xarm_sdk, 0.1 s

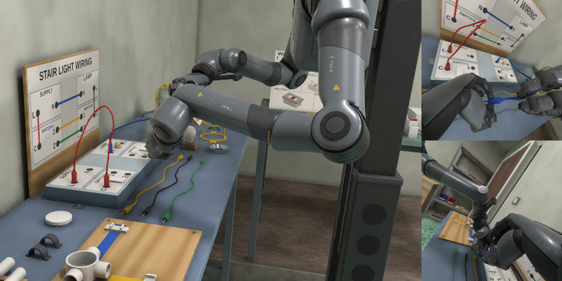R 386 62 1063, 11 49 -86, 39 78 49, 27, tips 17 25 124, 25 69 125, 6 68 125, -13 40 67. L 401 92 991, -38 -83 -41, -87 18 45, 0, tips 17 -41 106, 25 -62 107, 6 -45 63, -14 -42 56. Base. Camera 193 1232 1366, 10 -95 -30, -99 -12 6
right.set_servo_cartesian([385.9, 61.6, 1063.1, 150.4, -6.0, 156.9])
right.set_gripper_position(236)
right.move_thumb(17.1, 25.3, 123.9)
right.move_index(25.5, 68.8, 125.1)
right.move_middle(5.6, 68.2, 124.6)
right.move_ring(-13.1, 40.1, 67.0)
left.set_servo_cartesian([401.5, 92.0, 990.7, 132.0, -52.3, -60.4])
left.set_gripper_position(0)
left.move_thumb(16.9, -40.5, 106.3)
left.move_index(25.4, -62.4, 107.5)
left.move_middle(5.6, -44.9, 63.5)
left.move_ring(-13.5, -42.2, 56.5)
base.move(0.0, 0.0, 0.0)

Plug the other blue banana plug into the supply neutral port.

right.set_servo_cartesian([393.4, 77.7, 1043.7, 152.2, -2.4, 154.8])
right.set_gripper_position(232)
right.move_thumb(17.2, 25.3, 123.9)
right.move_index(25.3, 68.8, 125.1)
right.move_middle(5.6, 68.4, 124.7)
right.move_ring(-13.1, 40.1, 67.1)
left.set_servo_cartesian([401.7, 92.7, 990.4, 131.9, -52.4, -60.4])
left.set_gripper_position(5)
left.move_thumb(18.4, -45.8, 103.3)
left.move_index(25.5, -57.3, 105.7)
left.move_middle(5.6, -44.6, 63.6)
left.move_ring(-13.4, -42.3, 56.4)
